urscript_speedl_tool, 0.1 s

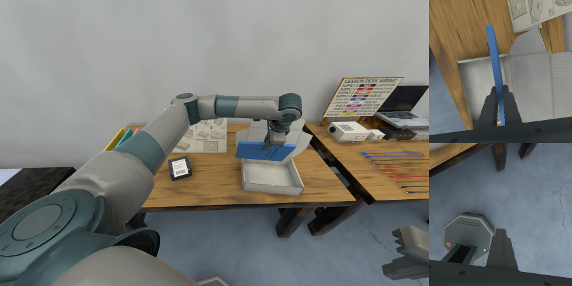R 450 489 66, 0 100 0, 85 0 -53, 0. L 238 445 503, 3 93 37, 10 -37 92, 12. Base. Head 33 40. Camera 707, 0 65 76, 100 0 0

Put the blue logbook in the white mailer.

speedl(in_tool([0.000, 0.000, 0.000, 0.00, 0.00, 0.00]), a=5) # right
rq_move(255) # right
speedl(in_tool([-0.120, -0.070, 0.063, -0.75, -0.07, -0.03]), a=5) # left
rq_move(255) # left
set_base([0.000, 0.000, 0.00])
set_head([0.00, 0.00])
